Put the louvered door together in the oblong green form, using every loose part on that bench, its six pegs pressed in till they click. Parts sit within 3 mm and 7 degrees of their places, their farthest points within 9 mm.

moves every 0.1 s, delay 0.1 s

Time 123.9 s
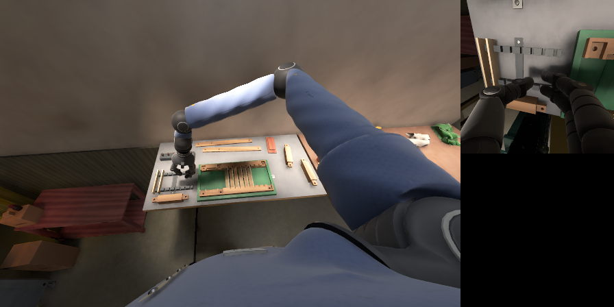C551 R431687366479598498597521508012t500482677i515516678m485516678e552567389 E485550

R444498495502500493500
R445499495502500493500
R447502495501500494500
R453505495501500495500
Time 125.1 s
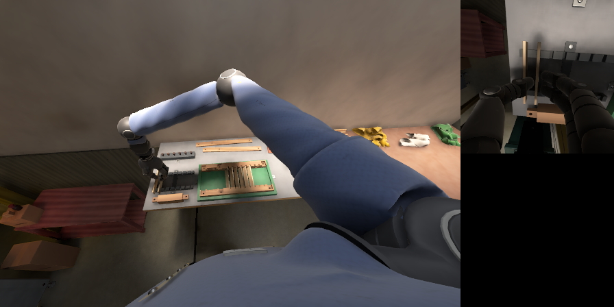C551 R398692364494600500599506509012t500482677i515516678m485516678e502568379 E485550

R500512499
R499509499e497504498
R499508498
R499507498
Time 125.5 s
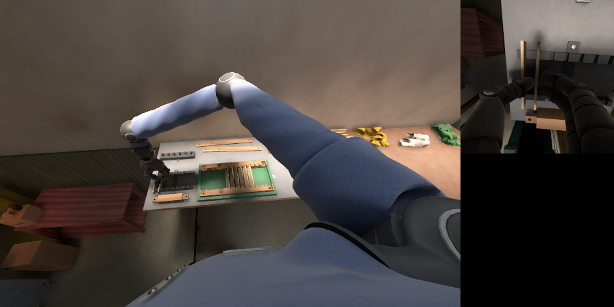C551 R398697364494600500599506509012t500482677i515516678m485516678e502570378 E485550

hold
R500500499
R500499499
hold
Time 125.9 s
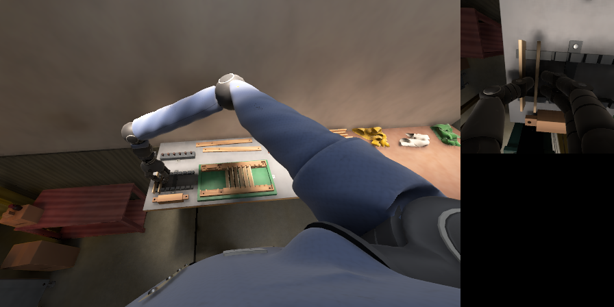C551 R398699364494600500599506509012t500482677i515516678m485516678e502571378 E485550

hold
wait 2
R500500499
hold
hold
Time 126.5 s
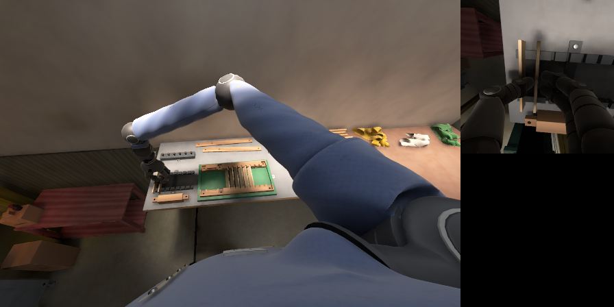C551 R398699364494600500599506509012t500482677i515516678m485516678e502571378 E485550

hold
Rt500505500i500495500m500495500
hold
Rt500505500i500495500m500495500
Rt500502500i500494500m500495500
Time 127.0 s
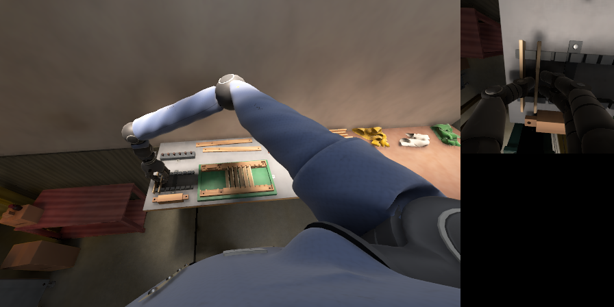C551 R398699364494600500599506509005t500486677i515513678m485513678e502571378 E485550

Rt500504498i500496498m500497498
Rt500514493i500490495m500490495
Rt500523488i500484492m500484492
Rt500524487i500482491m500483492
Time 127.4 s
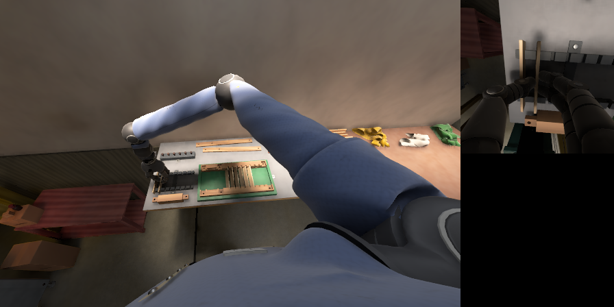C551 R398699364494600500599506509002t500487676i515511678m485511678e502571378 E485550

R500493498t500523488m500483492
R500482498
R504473499500500501500
R512469500500500502500
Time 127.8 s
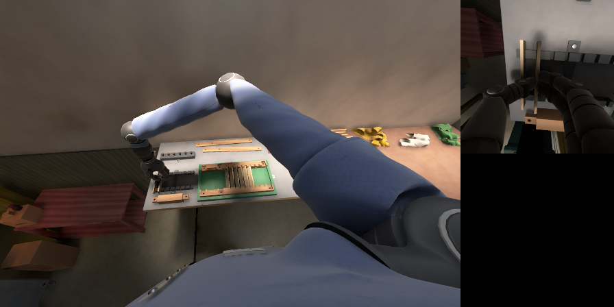C551 R398696364494600500599506509000t500488676i515510678m485511677e502570378 E485550

R528475501500500503500
R544486502499500505500
R555495503499500506500
R559499503499500506500
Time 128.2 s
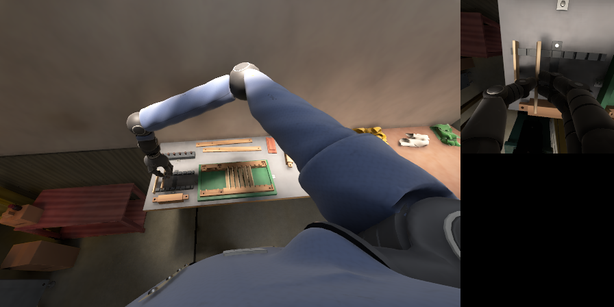C551 R409687365489599500599511509000t500488676i515510677m485511677e518564384 E485550

R559500502499500505500
R557500502498500505500
R556500502498499505500e575502503
R556500501498499506500e576503498
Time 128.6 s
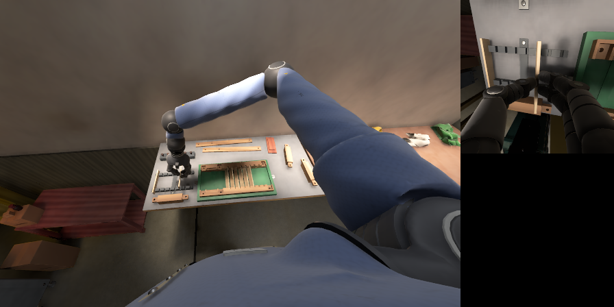C551 R432686366481598499598519509000t500488676i515510677m485511677e547566389 E485550

R556500501499500506500e578503494
R557500502499500506500
R557500502499500505500
R557499502499500505500
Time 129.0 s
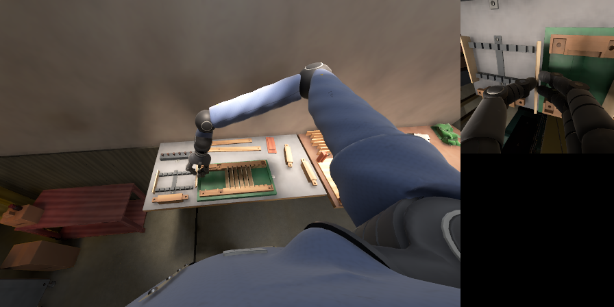C551 R456686367472596498596528509000t500488676i515510677m485511677e580566387 E485550

R556500502498499506500e577501475
R557500502498499506500
R557499502499500506500
R556499501499500506500
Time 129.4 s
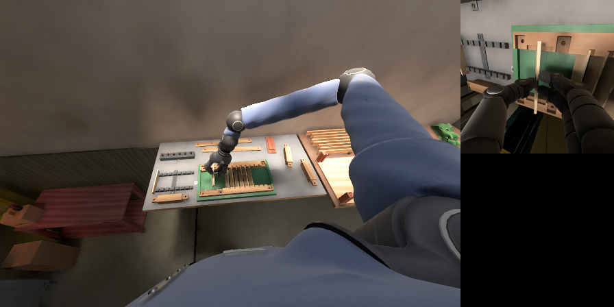C551 R479687368464593496593536509000t500488676i515510677m485511677e611567377 E485550

R556500501499500506500e569498458
R556500502499500506500e565496455
R557499503499500506500e562494452
R556499502499499506500
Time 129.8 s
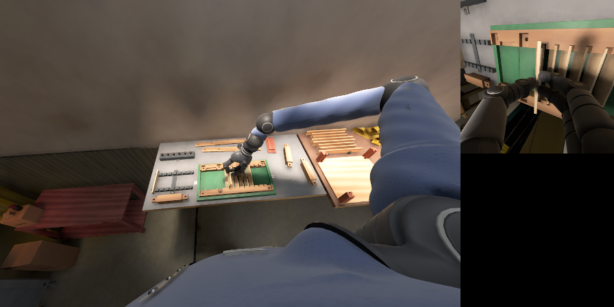C551 R503687369456590496590544508000t500488676i515510677m485511677e639566360 E485550

R557499502499499506500
R556499501498500506500
R555500502498500506500
R553501502499500505500
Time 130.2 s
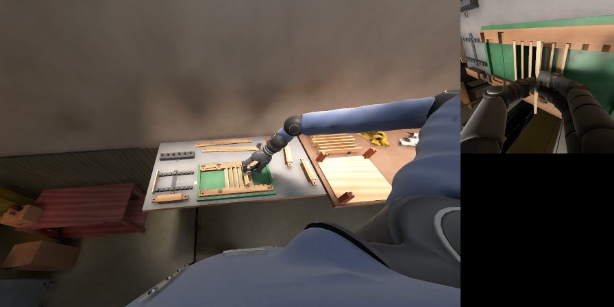C551 R527686371449586494585552508000t500488676i515510677m485511677e661564339 E485550

R543504502499500504500e524493467
R527510500500500503500
R512511500
R503506500500500500500
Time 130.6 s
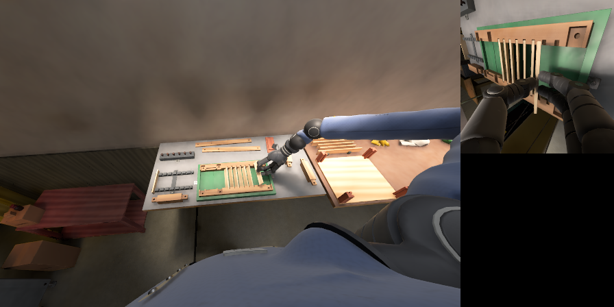C551 R544689372443582493582557508000t500488676i515510677m485511677e671562326 E485550

hold
hold
hold
hold
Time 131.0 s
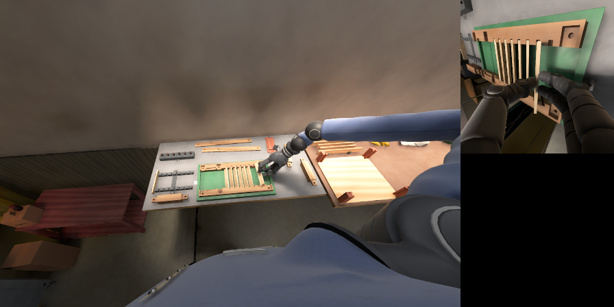C551 R546691372443582493582557507000t500488676i515510677m485511677e671563325 E485550

hold
R498500499
R497501500499500500500
R496502499
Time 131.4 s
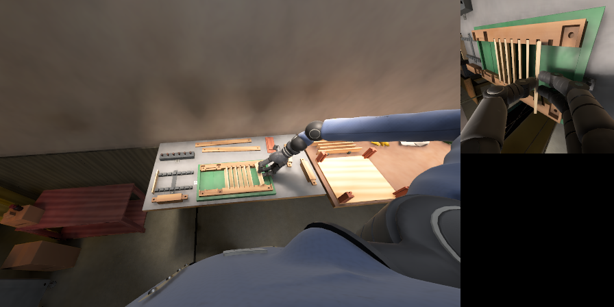C551 R545691372443582493582557507000t500488676i515510677m485511677e671563325 E485550

R496501499
R497501499499500500500
R498501500
R498501501499500500500
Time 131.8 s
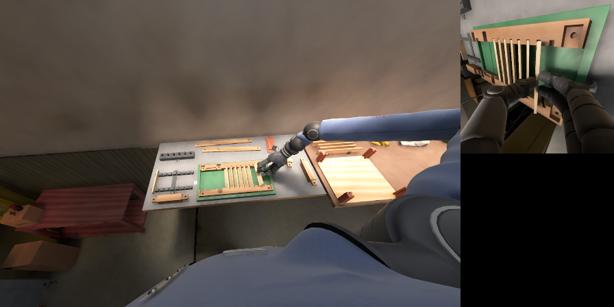C551 R544692372443582492582558507000t500488676i515510677m485511677e670564327 E485550

R498501502
R498500501500501500500
R498500499501501500500
R498501498502501500500
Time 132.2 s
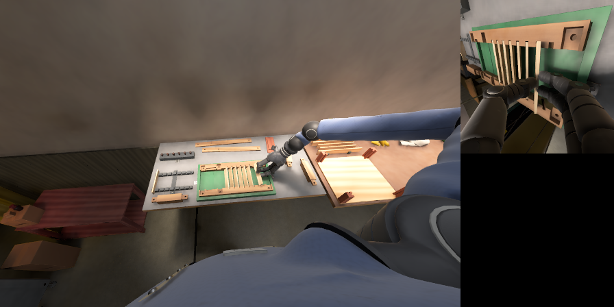C551 R544693373443582491581558506000t500488676i515510677m485511677e669564328 E485550

R498501498502500500500
R497502497502500500500
R496503497
R496503497501501500500
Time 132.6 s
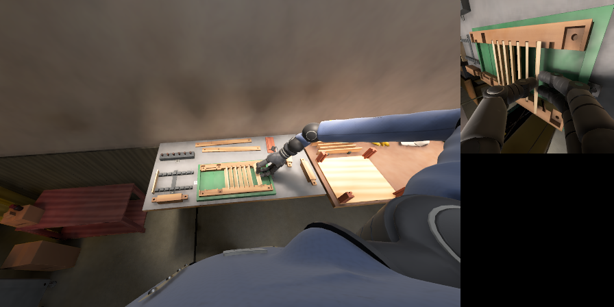C551 R543694373443582493581558507000t500488676i515510677m485511677e669565328 E485550

R496503498
R495503498501501500500
R495503498
R495503498
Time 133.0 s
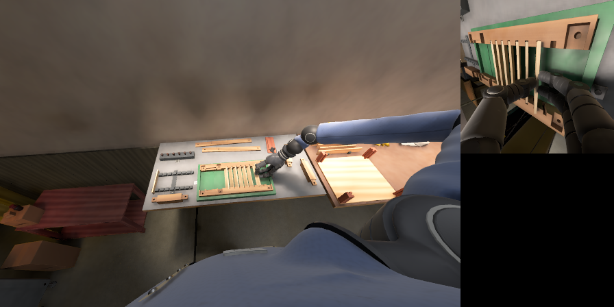C551 R542696373443582495581558506000t500488676i515510677m485511677e669566329 E485550

R496503498501500500500
R496503498
R496503498
R495503498
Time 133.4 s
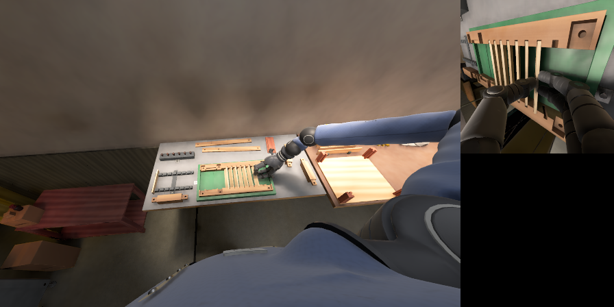C551 R540698372442582495581558507000t500488676i515510677m485511677e668567330 E485550

R496502499
hold
hold
hold
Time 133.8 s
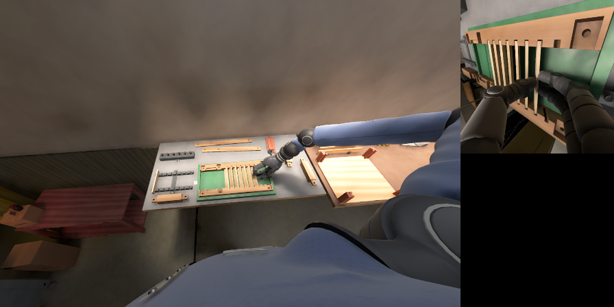C551 R539699372442582496581558507000t500488676i515510677m485511677e667568331 E485550

Rt500511495i500491496m500491496
Rt500499500i500499500m500499500
Rt500499500i500501500m500501500
R500498499t500498500i500503500m500503500
R501496499t500498500i500503500m500503500
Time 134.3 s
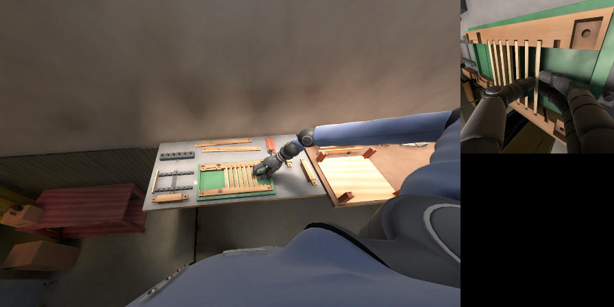C551 R539699372442582496581558507004t500486676i515512678m485512678e667567331 E485550

R504493499
R508489499i500502500
R509484499t500499500i500502500m500502500
R503477499500500499500t500498500i500502500
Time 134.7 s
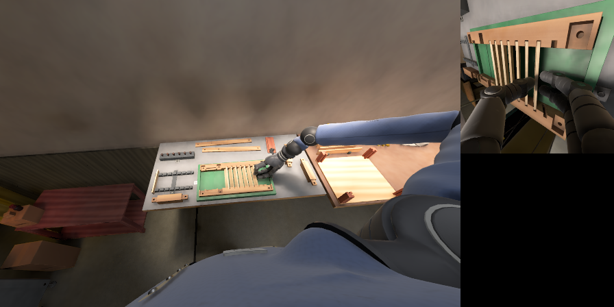C551 R542696372443582496581558507008t500484676i515515678m485515678e669566328 E485550

R491473498500500498500
R471479498501500496500e488496518
R453489497501500495500e474501536
R444496497500500494500e463505547
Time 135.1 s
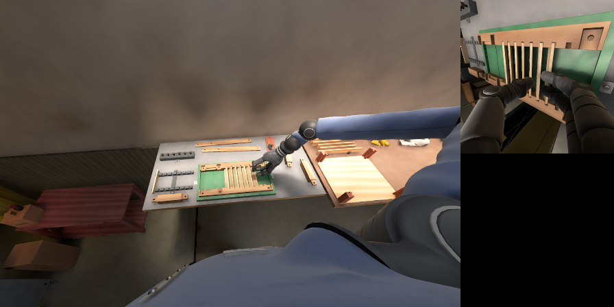C551 R534688373445584497583555507011t500482676i515516678m485516678e668564330 E485550

R442499496500500494500e458508548
R443498495501500494500e455506547
R443498494501500494500
R444498495501500494500
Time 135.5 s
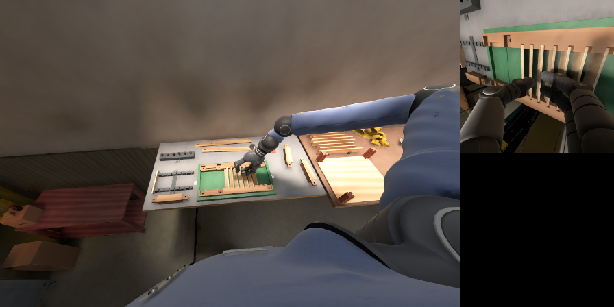C551 R512688370453588497588548507012t500482676i515516678m485516678e651566349 E485550

R443498495501500494500
R443498495501500494500e440504541
R443498495501500494500e436500539
R443498496501500494500e434498536
